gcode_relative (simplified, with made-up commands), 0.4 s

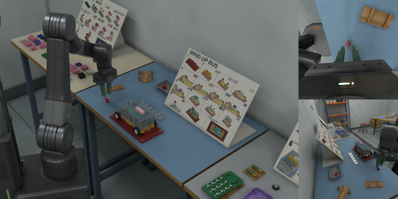R 313 354 858, 0 0 -100, 90 44 0, 22. Base. Camera 130 -1336 1980, 19 80 -57, 97 -23 0

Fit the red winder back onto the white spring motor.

G91 G1 X0.0 Y1.1 Z-11.6
